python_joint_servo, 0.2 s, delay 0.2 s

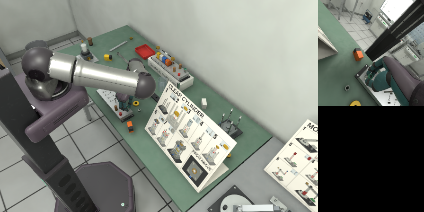R joints 50 108 63 89 96 -94 39, 366 -45 52, -4 -1 -100, -100 -7 4, 10, tips 16 33 124, 23 58 126, 6 58 125, -10 42 56, -22 42 51. Torso joints 902. Base. Camera -189 -688 1009, 52 40 -75, 61 -79 0
arm.servo_j([0.874, 1.892, 1.102, 1.555, 1.672, -1.647, 0.684])
arm.gripper.move(0.010)
arm.move_thumb(0.016, 0.033, 0.124)
arm.move_index(0.023, 0.058, 0.126)
arm.move_middle(0.006, 0.058, 0.125)
arm.move_ring(-0.010, 0.042, 0.056)
arm.move_little(-0.022, 0.042, 0.051)
torso.move(0.902)
base.move(0.000, 0.000, 0.000)

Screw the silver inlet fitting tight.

arm.servo_j([1.251, 1.942, 1.123, 1.621, 1.865, -1.261, 1.324])
arm.gripper.move(0.000)
arm.move_thumb(0.019, 0.051, 0.117)
arm.move_index(0.022, 0.049, 0.123)
arm.move_middle(0.005, 0.051, 0.121)
arm.move_ring(-0.011, 0.042, 0.057)
torso.move(0.901)
